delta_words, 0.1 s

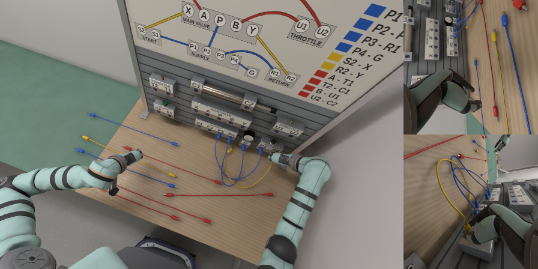R 394 721 320, 21 84 51, -95 5 31, 1, tips 13 31 104, 13 52 105, 5 38 53. L -196 707 294, -30 82 48, -85 0 -53, 13, tips 13 -21 105, 13 -58 106, 5 -37 63. Base. Camera 809, 9 86 50, 99 -11 0

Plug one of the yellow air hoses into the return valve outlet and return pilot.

R near 2 tipaway 0 close 1t501511496i502487495m500500500 L right 0 open 1t500500500i500500500m500500500 B500500500
